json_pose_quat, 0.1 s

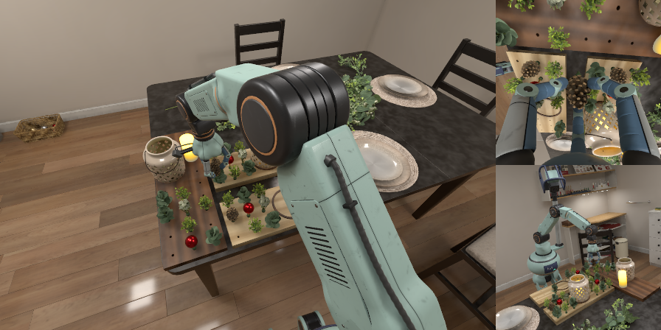R 548 140 175, 0 -8 -100, 91 -41 4, 34, tips 0 -26 146, 21 12 146, -21 12 146. Base. Head -18 48. Camera 49 186 737, 64 -21 -74, -31 -95 0
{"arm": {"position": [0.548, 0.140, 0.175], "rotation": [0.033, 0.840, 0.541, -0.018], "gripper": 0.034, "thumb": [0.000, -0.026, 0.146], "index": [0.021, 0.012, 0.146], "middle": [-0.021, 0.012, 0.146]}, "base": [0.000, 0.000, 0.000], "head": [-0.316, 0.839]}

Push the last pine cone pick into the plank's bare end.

{"arm": {"position": [0.535, 0.088, 0.184], "rotation": [0.034, 0.840, 0.541, -0.021], "gripper": 0.019, "thumb": [0.000, -0.015, 0.142], "index": [0.006, 0.004, 0.139], "middle": [-0.006, 0.003, 0.139]}}
